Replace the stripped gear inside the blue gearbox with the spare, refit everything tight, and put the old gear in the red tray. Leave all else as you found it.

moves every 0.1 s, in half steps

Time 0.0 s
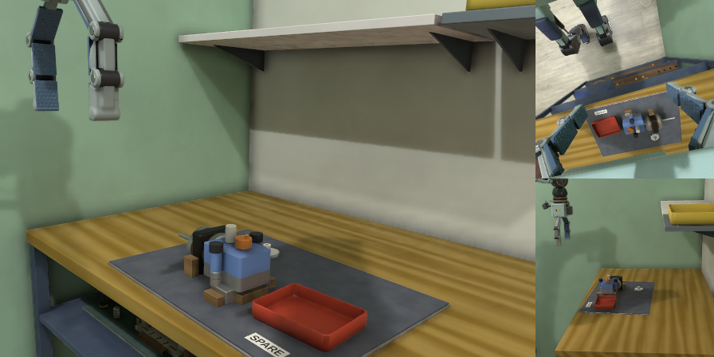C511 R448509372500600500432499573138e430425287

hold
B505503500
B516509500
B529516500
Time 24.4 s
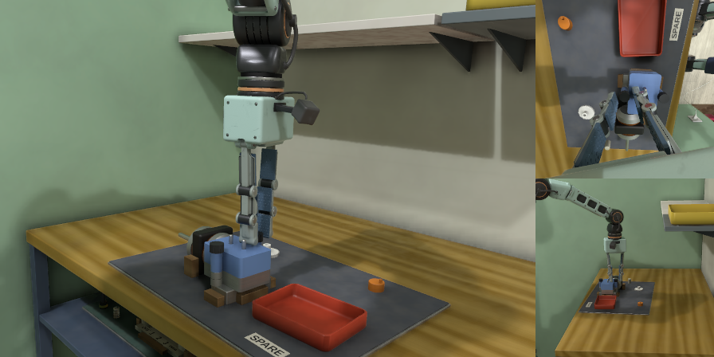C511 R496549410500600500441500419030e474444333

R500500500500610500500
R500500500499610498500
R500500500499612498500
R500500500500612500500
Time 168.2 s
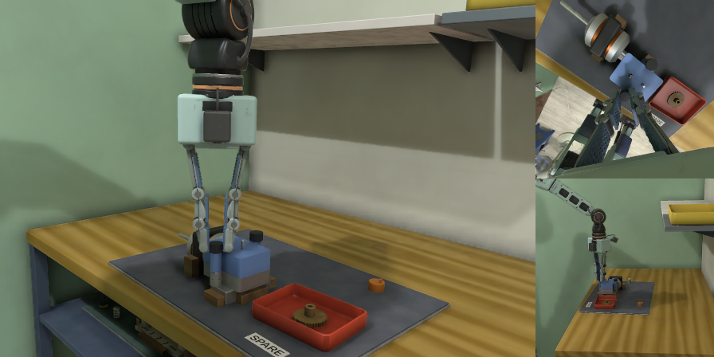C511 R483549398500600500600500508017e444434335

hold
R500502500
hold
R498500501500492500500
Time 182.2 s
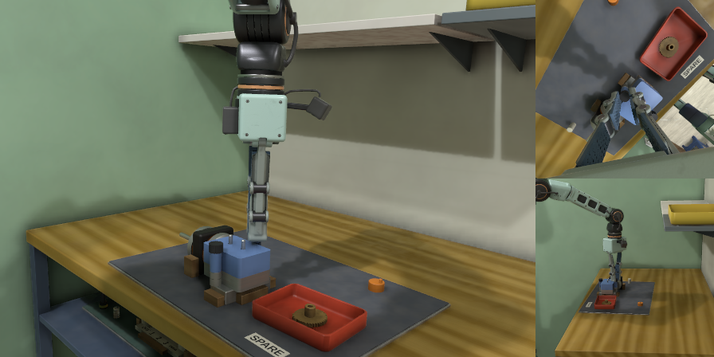C511 R496548410500600500500500400017e476445332

R500504500502612499500
R500504500502612499500
R500504500500610500500
R500504500500610500500
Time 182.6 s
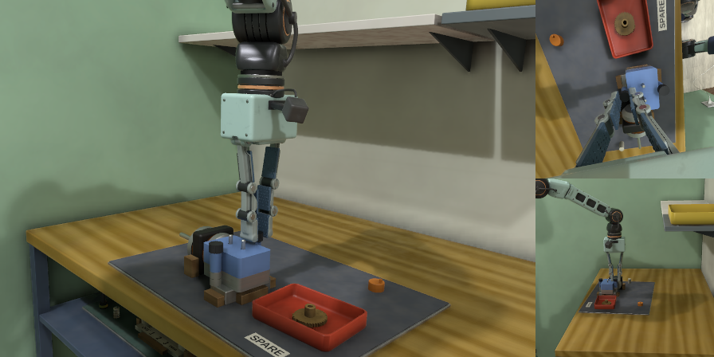C511 R496548410500600500433500426017e470443334

R500504500499612498500
R500504500499610498500
R500504500500610500500
R500504500500612500500
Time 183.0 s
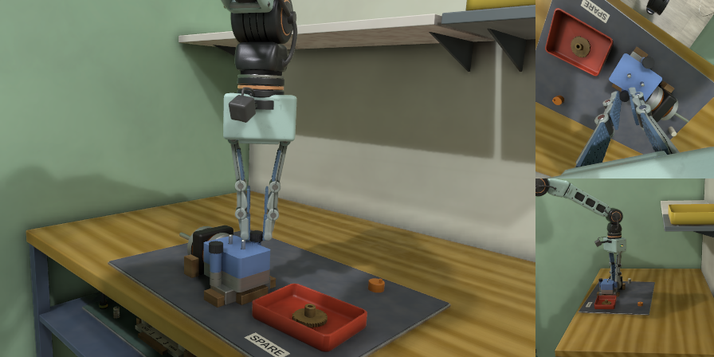C511 R496548410500600500401500511017e465442337

R500504500500612500500
R500504500499612498500
R501504502499614498500
R501504502500610500500
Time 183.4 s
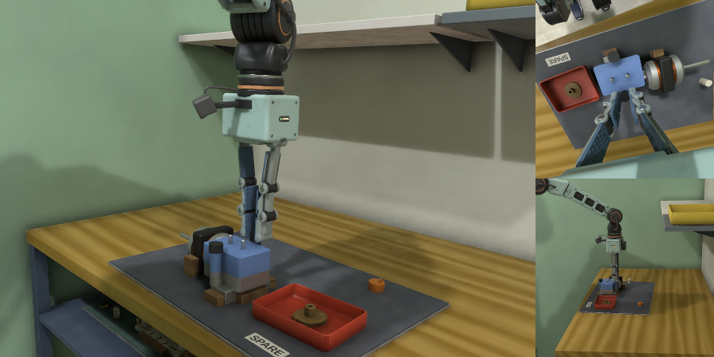C511 R496548410500600500433500574017e460441340

R503504500500610500500
R503504500499614498500
R502504499499614498500
R502504499500612497500
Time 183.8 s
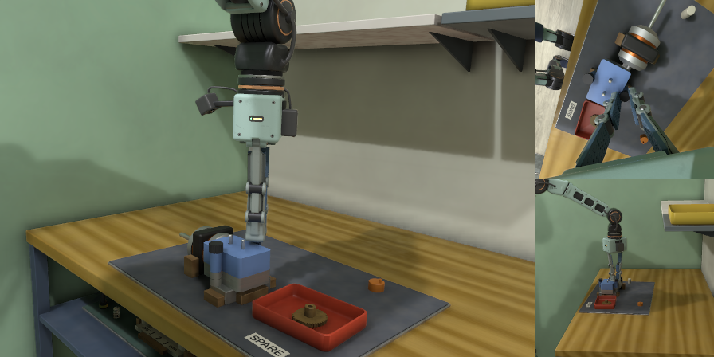C511 R496548410499600500521500598017e456441343

R502504499499612498500
R503504500499612498500
R503504500499612498500
R503504500499612498500
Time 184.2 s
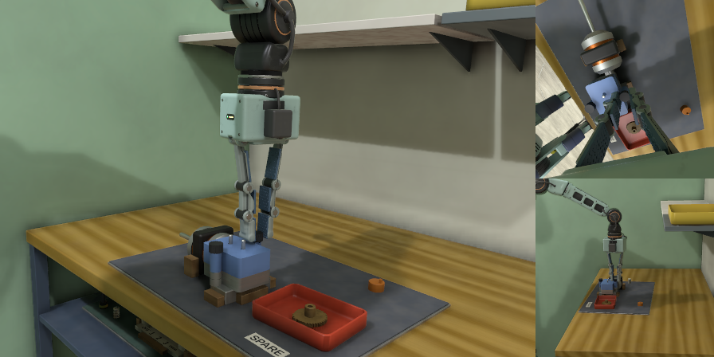C511 R496549410499600500587500550017e451442346

R502504499499602498500
R502504499499566498500
hold
hold
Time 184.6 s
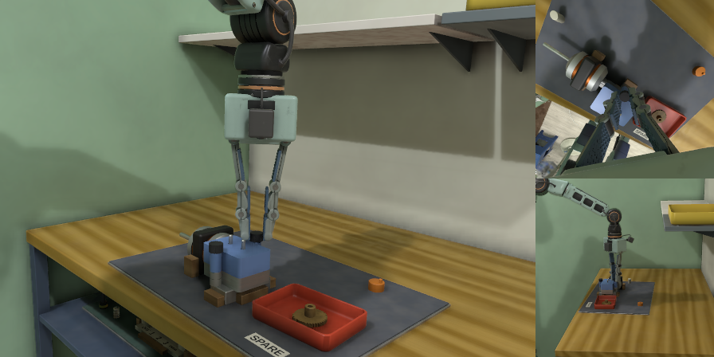C511 R497549410499600500600501503017e448443347

hold
R502504499499500498510
hold
R500502500502498499500
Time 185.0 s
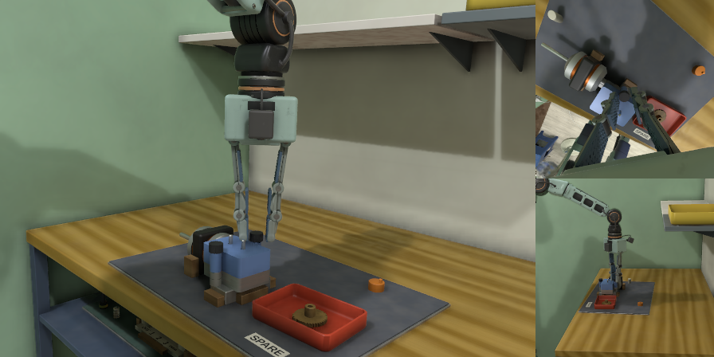C511 R497549410500600500600500502024e448443348

hold
R500500500500474500500
R500500503498432501500
R498500501498400501500
